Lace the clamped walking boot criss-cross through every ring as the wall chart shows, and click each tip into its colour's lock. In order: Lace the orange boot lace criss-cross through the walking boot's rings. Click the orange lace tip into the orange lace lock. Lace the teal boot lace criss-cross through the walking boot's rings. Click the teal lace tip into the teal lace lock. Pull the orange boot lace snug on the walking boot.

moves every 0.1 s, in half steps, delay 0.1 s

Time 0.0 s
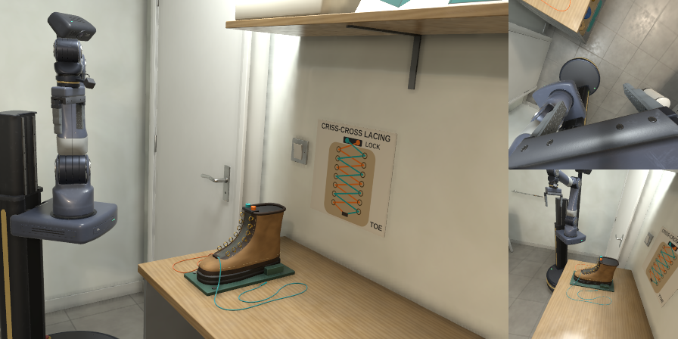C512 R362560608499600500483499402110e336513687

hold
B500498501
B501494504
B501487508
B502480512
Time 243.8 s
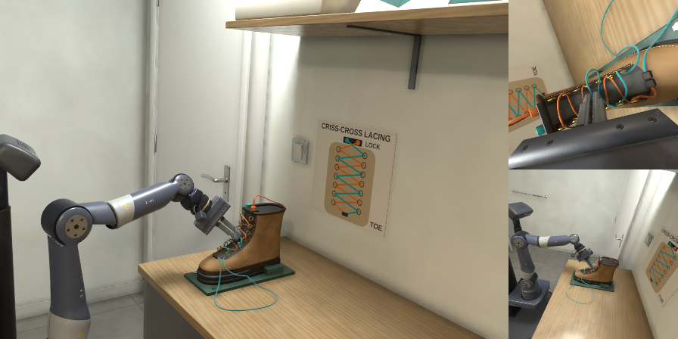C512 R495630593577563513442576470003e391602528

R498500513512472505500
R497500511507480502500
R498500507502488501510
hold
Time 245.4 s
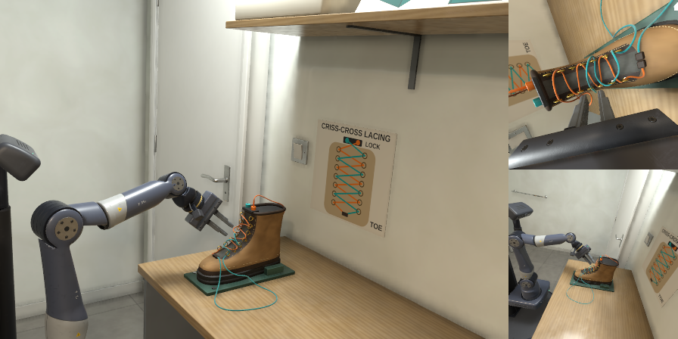C512 R487627600573563528447577465020e387602523

R499500498
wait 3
R506508505488516495497
R509514510476532488500
R511518518470542482500
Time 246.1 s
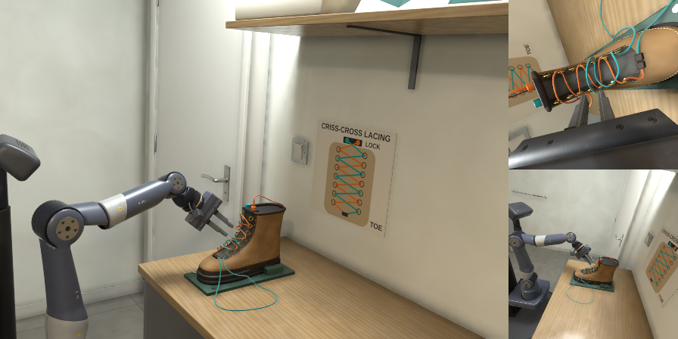C512 R488629600576563518446576464020e391602528

R513516515467548478500
R516516512469546480500
R516512506472540481500
R516510497477532486500
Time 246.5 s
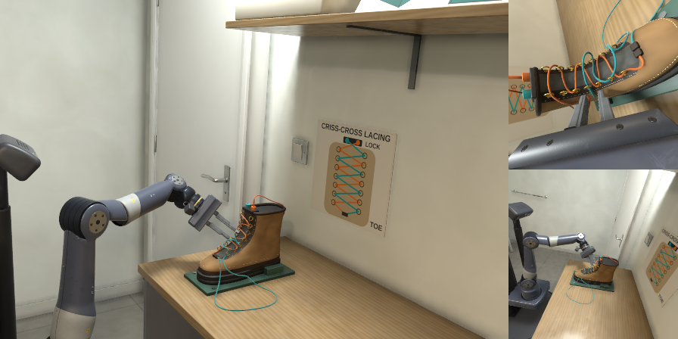C512 R491632603583550477445576465017e401605546

R516508491485522492483
R510504491494510495500
hold
hold
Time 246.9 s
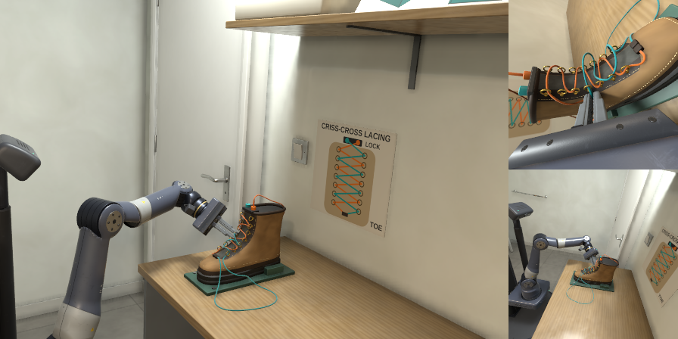C512 R493633603582542462445576465004e404607552

hold
hold
R499504498491498505500
R494506502481494507500
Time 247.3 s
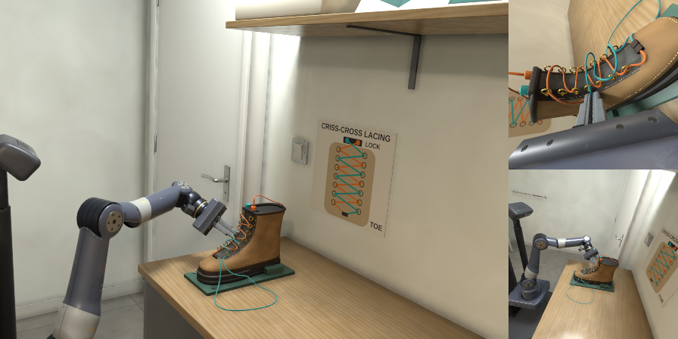C512 R493633603582542462445576465003e404607552

R489512505472488510500
R481518506462484513500
R474520505456482513500
R476520505456482513500
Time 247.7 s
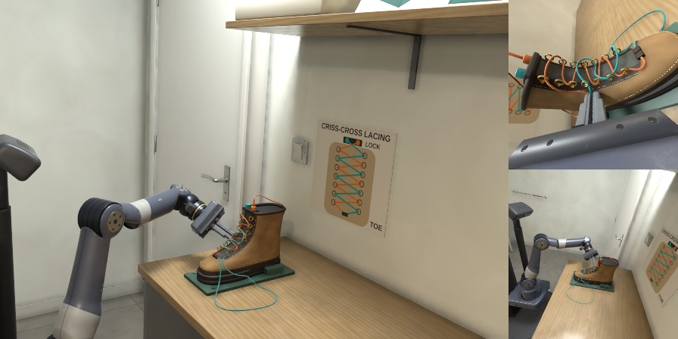C512 R491635604583539459444562446003e404607553

R480520504458484514500
R486522502462486513500
R489524499463486511500
R495522497467486509500
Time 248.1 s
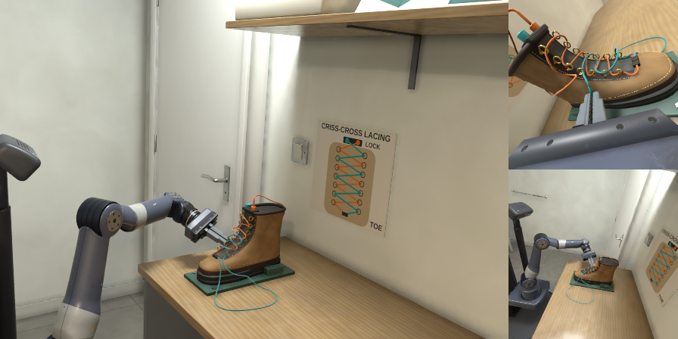C512 R486641606584534458447532421003e402608555

R499516498477490509500
R504510499489494505525
R503506497496498501500
hold
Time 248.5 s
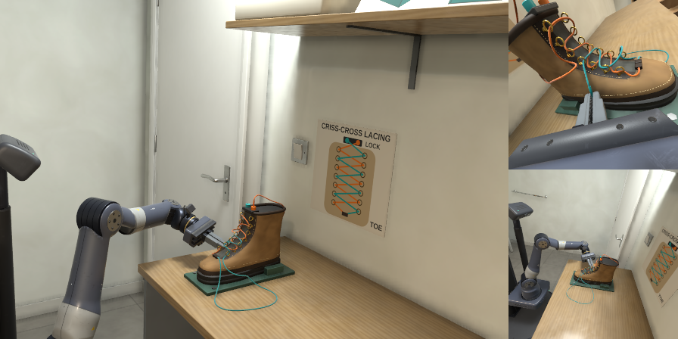C512 R486644606585532459452518414005e402608555

R499498498500500500500
hold
hold
R501498498
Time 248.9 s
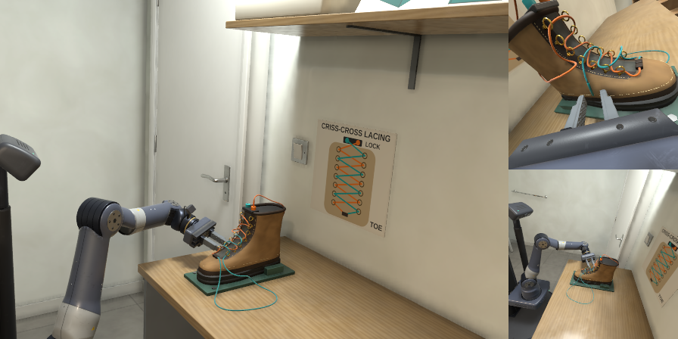C512 R486644606585532458452517414028e402608555

R501492498
R503486497
hold
R501496498
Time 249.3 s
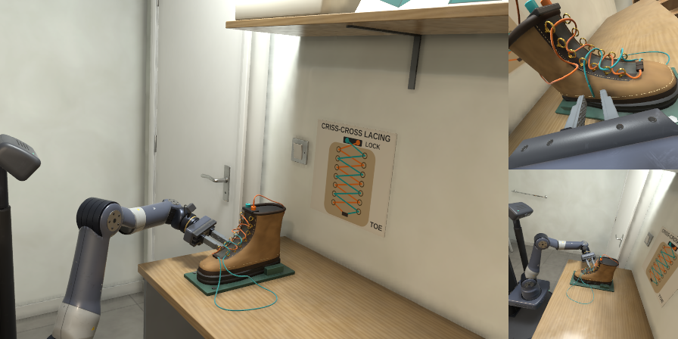C512 R487643605585532458452517414028e402608555

R499498498
hold
R501498498498502499494
R505490494489516497500
R510482493481530493500
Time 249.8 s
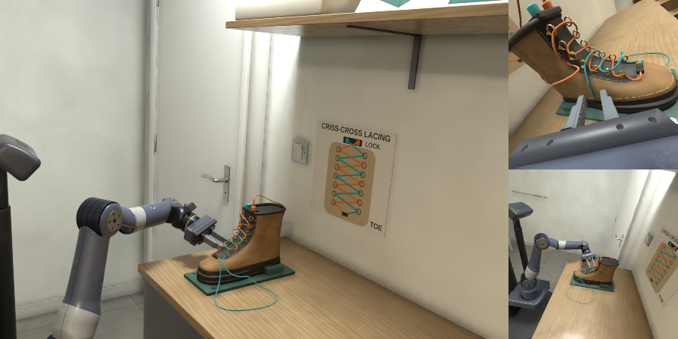C512 R487642605585531458451517414028e403608555

R514482492476536490500
R516482489476536490500
R508488491486522494500
hold
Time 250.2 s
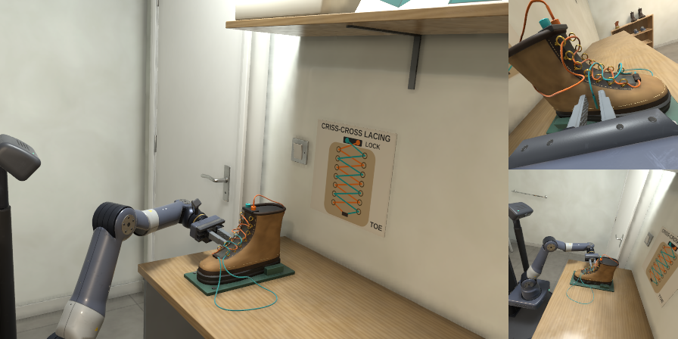C512 R490638604572517432431507428022e411616569

hold
hold
hold
hold
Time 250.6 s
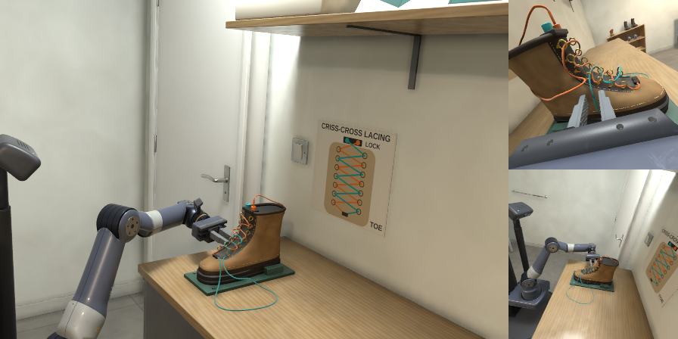C512 R489638603571515431430506429022e411616569

hold
hold
hold
hold
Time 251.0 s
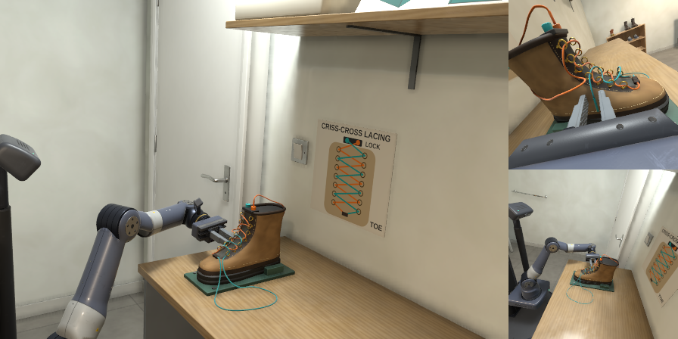C512 R489638603571515431430506429022e411616569

hold
hold
R504500493500500500492
R507500490500500500478
